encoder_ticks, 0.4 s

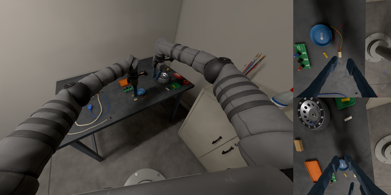R joints 90 19 -92 51 118 -93 131, 738 -161 164, 17 7 -98, -93 -32 -18, 15. L joints 79 3 -81 50 -138 109 -71, 651 10 89, -2 0 -100, -99 -13 2, 27. Camera 99 -10 626, 68 -8 -73, -12 -99 0
3077,2259,996,2624,3391,985,3543,15,2948,2081,1124,2613,478,3288,1236,27

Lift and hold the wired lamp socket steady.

3046,2254,982,2626,3335,1053,3601,15,2901,2030,1142,2508,456,3220,1349,27
